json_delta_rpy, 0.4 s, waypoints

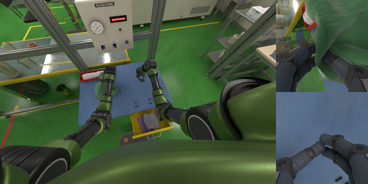R 605 -165 900, 0 0 -100, -64 -77 0, 0, tips 0 -4 143, 12 5 146, -12 5 146. L 667 193 933, 45 70 -56, -30 -47 -83, 0, tips 0 5 147, 12 -6 148, -12 -5 147. Base. Camera 97 -15 1654, 45 -11 -89, -23 -97 0

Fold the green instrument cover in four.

{"right": {"thumb": {"thumb_x": 0.0, "thumb_y": -0.3, "thumb_z": 0.2}, "index": {"index_x": 0.0, "index_y": -1.1, "index_z": 0.0}, "middle": {"middle_x": 0.0, "middle_y": 0.2, "middle_z": -0.3}}, "left": {"position": {"x": -10.9, "y": -15.2, "z": -33.6}, "rotation": {"roll": -0.6, "pitch": 0.3, "yaw": 0.0}, "thumb": {"thumb_x": 0.0, "thumb_y": -20.1, "thumb_z": -10.7}, "index": {"index_x": 0.0, "index_y": 16.7, "index_z": -7.8}, "middle": {"middle_x": 0.0, "middle_y": 13.3, "middle_z": -6.2}}, "base": {"forward": -0.1, "left": -0.1, "turn_left": 0.0}}
